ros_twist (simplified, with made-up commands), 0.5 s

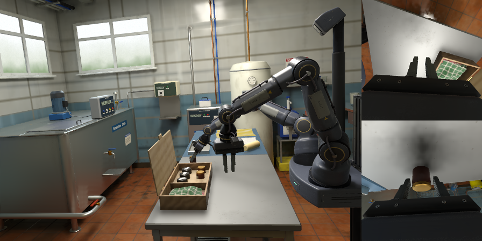R 708 -444 896, 56 -6 -83, 10 99 0, 55. L 473 257 1052, 2 -10 -100, 98 19 0, 18. Base. Camera 468 1398 1433, 16 -98 -15, -99 -15 -8

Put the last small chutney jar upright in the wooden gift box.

right_twist: {linear: {x: 0.000, y: 0.000, z: 0.000}, angular: {x: 0.01, y: -0.01, z: 0.00}}
right_gripper: {position: 0.046}
left_twist: {linear: {x: 0.000, y: 0.000, z: 0.000}, angular: {x: 0.00, y: 0.00, z: 0.00}}
left_gripper: {position: 0.018}
cmd_vel: {linear: {x: 0.000, y: 0.000}, angular: {z: 0.000}}
